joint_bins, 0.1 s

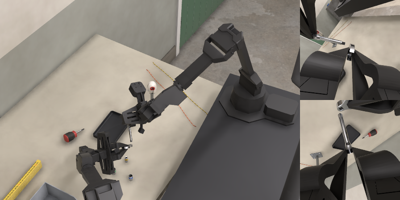R joints 59 23 97 -44 56 121, 403 -127 900, 59 -14 -80, 54 80 26, 11. L joints 42 57 66 79 61 6, 391 -61 833, -33 -86 -40, -37 51 -78, 7. Camera -194 933 2268, 30 -63 -72, -90 -44 0

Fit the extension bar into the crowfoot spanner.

127 130 124 129 133 125 25 130 122 135 134 118 122 9
